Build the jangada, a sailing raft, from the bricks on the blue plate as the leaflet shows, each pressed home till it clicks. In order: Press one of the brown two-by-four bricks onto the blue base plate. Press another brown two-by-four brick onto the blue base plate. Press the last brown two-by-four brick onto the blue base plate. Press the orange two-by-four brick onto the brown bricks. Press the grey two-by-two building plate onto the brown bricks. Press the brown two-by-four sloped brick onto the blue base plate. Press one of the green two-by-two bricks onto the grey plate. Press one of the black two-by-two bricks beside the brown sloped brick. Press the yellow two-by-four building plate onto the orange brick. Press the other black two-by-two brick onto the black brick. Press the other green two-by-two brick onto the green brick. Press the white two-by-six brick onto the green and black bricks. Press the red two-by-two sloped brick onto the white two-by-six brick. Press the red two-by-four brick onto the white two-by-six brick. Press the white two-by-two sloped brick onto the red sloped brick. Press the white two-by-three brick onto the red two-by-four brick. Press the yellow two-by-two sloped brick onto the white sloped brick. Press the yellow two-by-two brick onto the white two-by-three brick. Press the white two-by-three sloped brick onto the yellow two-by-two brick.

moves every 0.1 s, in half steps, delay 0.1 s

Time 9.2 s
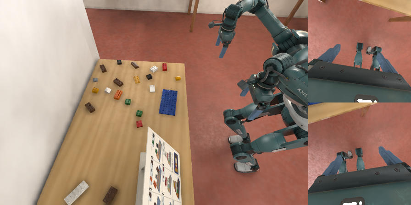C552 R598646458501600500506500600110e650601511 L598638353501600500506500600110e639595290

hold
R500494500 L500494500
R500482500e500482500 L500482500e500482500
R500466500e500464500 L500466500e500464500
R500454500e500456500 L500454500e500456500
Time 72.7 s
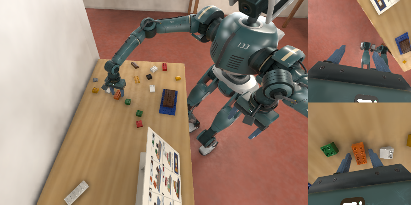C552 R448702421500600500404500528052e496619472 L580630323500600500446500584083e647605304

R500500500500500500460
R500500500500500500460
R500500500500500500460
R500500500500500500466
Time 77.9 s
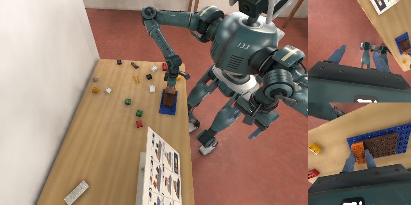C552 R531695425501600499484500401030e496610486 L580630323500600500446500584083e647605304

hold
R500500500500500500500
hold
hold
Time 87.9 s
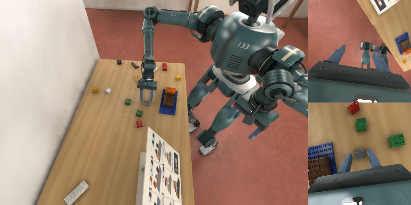C552 R492700406492585449401500516045e499615500 L580630323500600500446500584083e647604304

R501468497544500493500
R499482498561500491500
R501490496561500491500
R501494497550500493500
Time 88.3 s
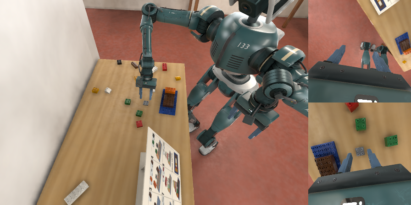C552 R492693406496597476401500516045e496607487 L580630323500600500446500584083e647604304

R502504499528500496500e500492441
R500512500510500499500
R498512501
hold
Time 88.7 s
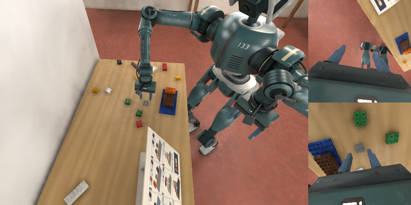C552 R492694406500600500401500516045e496605473 L580630323500600500446500584083e647604304

hold
hold
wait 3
R500508500
R500518500
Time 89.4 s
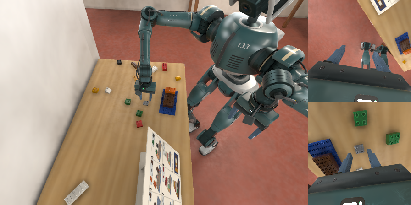C552 R492694406500600500401500516045e496605473 L580630323500600500446500584083e647604304

R501530502500502500500
R498536501
R500530500
R500518500
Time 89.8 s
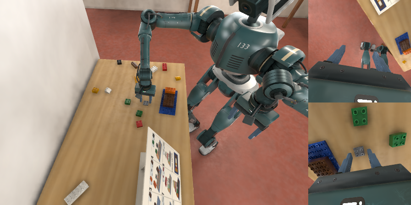C552 R492702406500600500401500517045e496609472 L580630323500600500446500584083e647604304

R500508500
hold
hold
R500500500500500500460
R500500500500500500460
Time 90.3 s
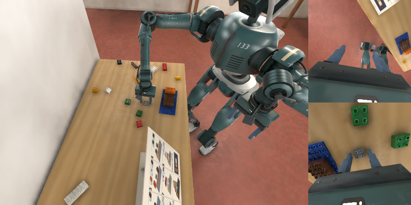C552 R492703406500600500401500517045e496610471 L580630323500600500446500584083e647604304

R500500500500500500460
hold
hold
hold
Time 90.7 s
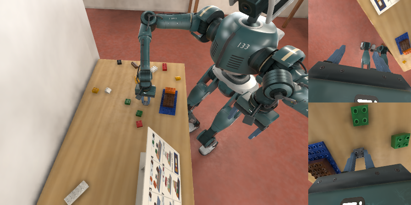C552 R492703406500600500401500517024e496610471 L580630323500600500446500584083e647604304

R500498500
R500486500e501486502
R502474499e501482502
R515464501e501474510
R534458505
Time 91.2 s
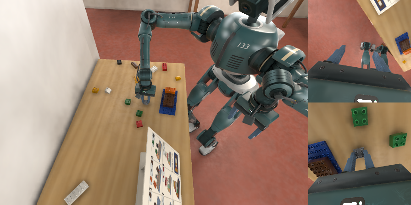C552 R493699406500600500401500517024e496606472 L580630323500600500446500584083e647604304

R564462507
R593472510
R608480511
R608486511e505480479
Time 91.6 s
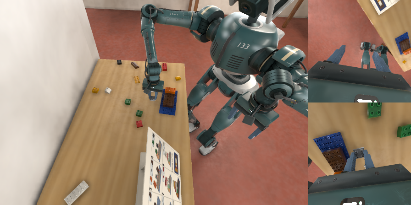C552 R506692407499600500401499517024e496602474 L580630323500600500446500584083e647604304

R592494508
R572502506
R542510504
R515516501
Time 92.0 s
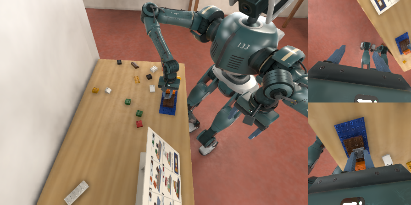C552 R526690409500600500401500517024e497600469 L580630323500600500446500584083e647604304

R503514501
R500508500
hold
hold
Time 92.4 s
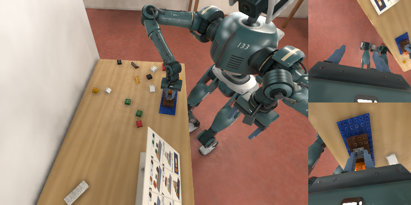C552 R528692409500600500401500517024e497601468 L580630323500600500446500584083e647604304

hold
R498508501502500499500
R496514501
R498514501
R500510500500498500500
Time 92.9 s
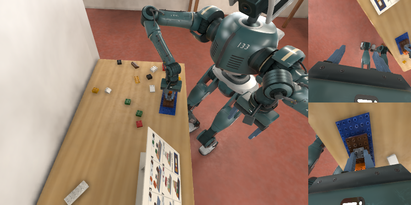C552 R527694409500600501401500517024e497602467 L580630323500600500446500584083e647604304

hold
hold
R503504501499500498500
hold
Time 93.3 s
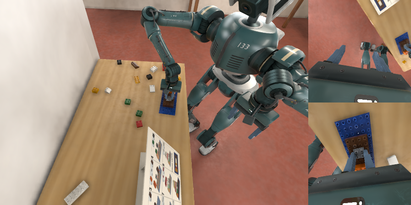C552 R527695409500600500401500516024e497603467 L580630323500600500446500584083e647604304

hold
R504508501
R502512499
R500516500
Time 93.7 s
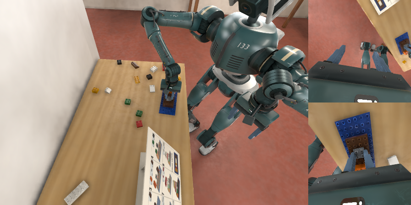C552 R527695409500600500401500516024e497603467 L580630323500600500446500584083e647604304

R500518500
R500516500499500496500
R500518500500500500500
R500516500
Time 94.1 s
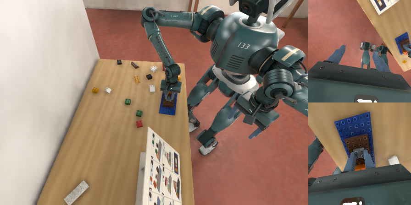C552 R527696409501600500401501516024e497604467 L580630323500600500446500584083e647604304

R500510500
R500504500
R500502500
hold
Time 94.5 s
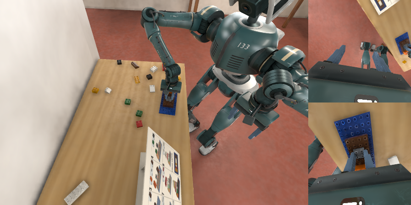C552 R527696409500600500401500516024e497604467 L580630323500600500446500584083e647605304

hold
R500502500499498498540
R500502500499498498540
R500502500502500499540
R502502499502500499540
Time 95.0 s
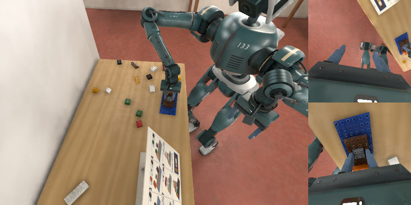C552 R527696409501600500401501515040e497604467 L580630323500600500446500584083e647604304

R502502499500500500539
hold
hold
hold
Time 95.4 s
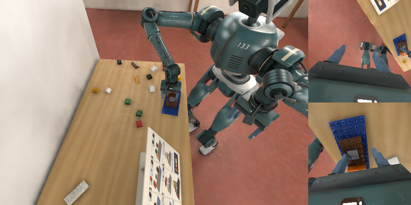C552 R528696409501600500401501515076e497604467 L580630323500600500446500584083e647604304

hold
hold
R500492500
R500480500e501482504
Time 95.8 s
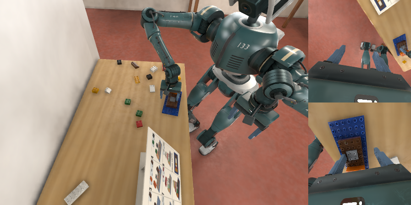C552 R528696409501600500401501515083e497604467 L580630323500600500446500584083e647604304

R496470508500502500500e502476512
R488466519500506500500
R472470540500512500500
R453482565500518500500
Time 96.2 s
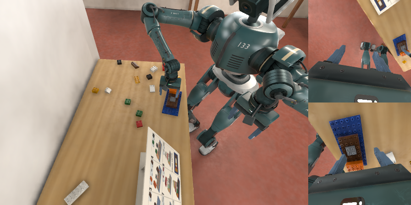C552 R526690412501600500402501518083e497600471 L580630323500600500446500584083e647604304

R440494583500522500500
R435502593500524500500e516524630
R432506596500526500500e528540632
R431506599500528500500e540542626
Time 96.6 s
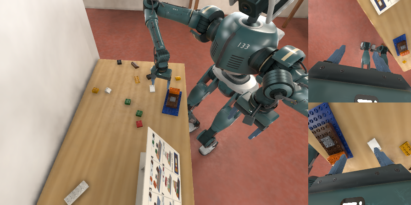C552 R511689433501600499407501537083e500604502 L580630323500600500446500584083e647604304

R431506599500528500500
R430506597501526502500
R430506597503526501500
R431506599502528499500
